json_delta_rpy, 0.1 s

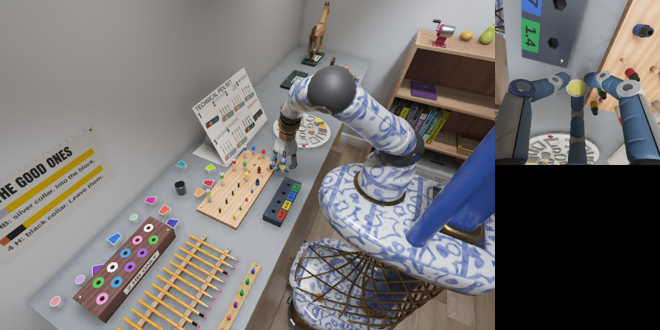R 397 -18 81, 0 1 -100, 97 -24 0, 22, tips 0 -19 146, 16 9 146, -17 9 146. Base. Camera 178 704 822, 33 -63 -70, -88 -47 2

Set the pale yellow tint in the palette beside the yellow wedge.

{"arm": {"position": {"x": 5.4, "y": -28.9, "z": 0.3}, "rotation": {"roll": -0.1, "pitch": 0.1, "yaw": 0.7}, "grip": 0.05}}
